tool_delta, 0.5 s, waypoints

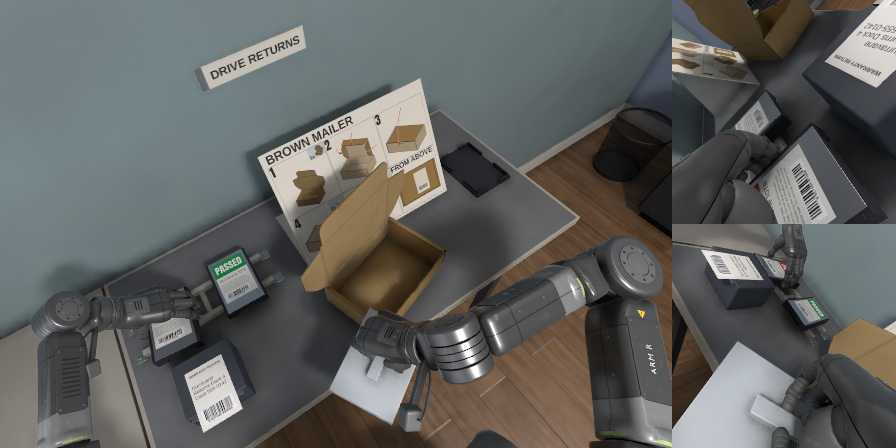R 17 699 186, 1 100 -1, -86 1 51, 7, tips 16 30 108, 19 60 110, 6 45 63, -10 43 56, -22 42 51. L -420 780 291, -1 99 10, -91 3 -42, 96, tips 16 13 122, 21 -100 125, 4 -99 125, -12 -99 121, -27 -95 107. Base. Camera 1644, -7 82 56, 100 8 0

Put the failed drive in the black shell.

R500499499500500500493t501520487i506475478m500500500r500499500l501500501 L497498467501499500487t498463503i499520502m500512500r500507501l500500500 B500500500
